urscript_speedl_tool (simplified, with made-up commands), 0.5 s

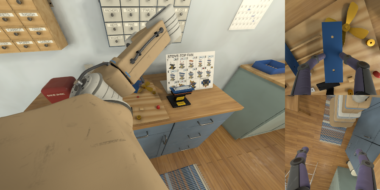R 329 266 -133, 0 100 0, -42 0 91, 126, tips 0 -74 146, 0 74 147. L -50 422 584, -6 99 15, 97 9 -20, 37, tips 0 27 146, 0 -27 146. Base. Head 65 42. Camera 520, 0 67 74, 100 0 0

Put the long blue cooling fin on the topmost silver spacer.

right: speedl(in_tool([0.001, 0.000, 0.000, 0.00, 0.00, 0.00]), a=5)
right: rq_move(0)
right: set_thumb([0.000, 0.000, 0.000])
right: set_index([0.000, 0.000, 0.000])
left: speedl(in_tool([-0.009, 0.259, -0.132, -0.20, -0.03, 0.99]), a=5)
left: rq_move(210)
left: set_thumb([0.000, -0.010, -0.004])
left: set_index([0.000, 0.014, -0.006])
set_base([0.000, 0.000, 0.000])
set_head([0.00, 0.00])
